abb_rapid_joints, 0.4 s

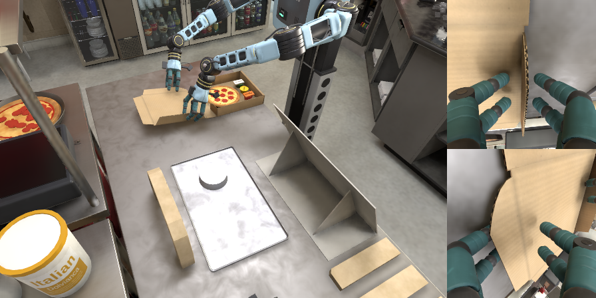R joints 55 31 -64 60 95 -44 -72, 654 -121 40, 39 61 -69, 3 74 67, 46, tips 19 -31 131, 19 31 131, -19 31 131, -19 -31 131. L joints 91 15 -119 68 69 -51 -24, 655 105 53, 50 6 -86, 2 100 8, 30, tips 19 23 131, 19 -23 131, -19 -22 131, -19 23 131. Torso joints 758. Base. Camera 945 963 811, -31 -60 -73, -89 46 0
T_ROB_R: MoveAbsJ [55.5,30.8,-63.9,59.6,95.1,-44.5,-71.8], vmax, fine, tool0;
T_ROB_R: g_MoveTo 45.8;
T_ROB_R: Set_thumb [18.8,-31.0,130.5];
T_ROB_R: Set_index [18.6,31.0,131.2];
T_ROB_R: Set_middle [-18.6,30.7,130.9];
T_ROB_R: Set_ring [-18.6,-31.5,130.7];
T_ROB_L: MoveAbsJ [90.6,15.1,-119.2,67.8,69.2,-50.6,-24.3], vmax, fine, tool0;
T_ROB_L: g_MoveTo 30.1;
T_ROB_L: Set_thumb [18.6,23.2,131.0];
T_ROB_L: Set_index [18.6,-23.1,130.6];
T_ROB_L: Set_middle [-18.6,-22.1,130.5];
T_ROB_L: Set_ring [-18.6,23.4,130.7];
Set_torso [758.0];
Set_base [0.0,0.0,0.0];

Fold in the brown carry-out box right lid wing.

T_ROB_R: MoveAbsJ [55.5,30.8,-64.0,59.6,95.1,-44.6,-71.6], vmax, fine, tool0;
T_ROB_R: g_MoveTo 45.1;
T_ROB_R: Set_thumb [18.9,-29.8,130.3];
T_ROB_R: Set_index [18.6,31.3,131.2];
T_ROB_R: Set_middle [-18.6,31.0,130.9];
T_ROB_L: MoveAbsJ [92.6,12.7,-112.2,65.6,81.0,-59.3,-32.8], vmax, fine, tool0;
T_ROB_L: g_MoveTo 30.4;
T_ROB_L: Set_thumb [18.6,23.5,130.9];
T_ROB_L: Set_index [18.6,-23.5,130.5];
T_ROB_L: Set_middle [-18.6,-23.3,130.7];
T_ROB_L: Set_ring [-18.6,23.5,130.7];
